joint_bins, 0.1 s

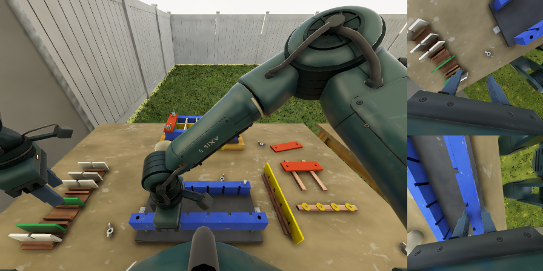R joints 118 -10 -118 109 -68 54 15, 273 73 116, -1 -4 -100, -100 1 1, 26. L joints 115 93 -103 131 -82 101 -8, 297 369 216, 0 0 -100, -73 -68 0, 57. Torso joints 457. Base. Head 0 38. Camera 116 0 534, 79 0 -62, 0 -100 0

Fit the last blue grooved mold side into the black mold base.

128 128 128 128 128 128 128 1 128 128 128 128 128 128 128 132 128 128 128 128 128 128
